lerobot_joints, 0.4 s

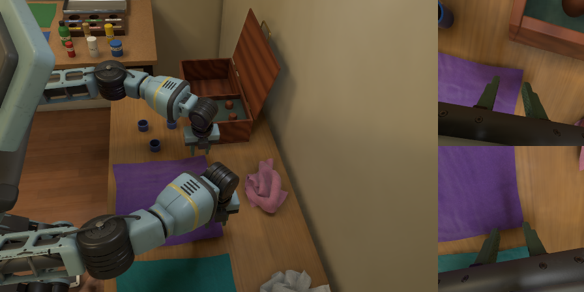R joints 133 12 -113 50 -69 81 -56, 673 -141 59, -1 -1 -100, 100 2 -1, 40. L joints 127 9 -97 48 91 -92 -52, 672 139 58, -1 14 -99, 100 1 -1, 40. Torso joints 309. Base. Camera 522 -625 959, 18 64 -74, 98 -20 7
{"right_j1.pos": 133.1, "right_j2.pos": 11.6, "right_j3.pos": -112.6, "right_j4.pos": 50.4, "right_j5.pos": -69.4, "right_j6.pos": 81.2, "right_j7.pos": -55.8, "right_grip.pos": 36, "left_j1.pos": 126.5, "left_j2.pos": 9.3, "left_j3.pos": -97.3, "left_j4.pos": 47.7, "left_j5.pos": 90.9, "left_j6.pos": -92.2, "left_j7.pos": -51.6, "left_grip.pos": 36, "t1.pos": 308.9, "forward.pos": 0.0, "left.pos": 0.0, "turn_left.pos": 0.0}

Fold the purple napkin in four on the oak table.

{"right_j1.pos": 131.2, "right_j2.pos": 12.7, "right_j3.pos": -113.2, "right_j4.pos": 52.6, "right_j5.pos": -70.7, "right_j6.pos": 78.5, "right_j7.pos": -54.6, "right_grip.pos": 36, "left_j1.pos": 124.2, "left_j2.pos": 10.4, "left_j3.pos": -97.5, "left_j4.pos": 50.1, "left_j5.pos": 89.5, "left_j6.pos": -90.1, "left_j7.pos": -49.9, "left_grip.pos": 36, "t1.pos": 308.8, "forward.pos": 0.0, "left.pos": 0.1, "turn_left.pos": 0.0}
